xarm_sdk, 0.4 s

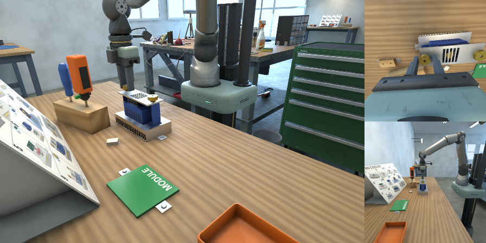R 531 108 124, 0 0 -100, 0 100 0, 35. Base. Camera 874 744 321, -61 -67 -42, -73 68 -2
arm.set_servo_cartesian([530.6, 108.2, 123.9, 179.8, 0.1, 179.9])
arm.set_gripper_position(270)
base.move(0.0, 0.0, 0.0)

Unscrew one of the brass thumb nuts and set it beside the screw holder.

arm.set_servo_cartesian([530.6, 108.1, 123.9, 179.8, 0.1, 191.4])
arm.set_gripper_position(0)
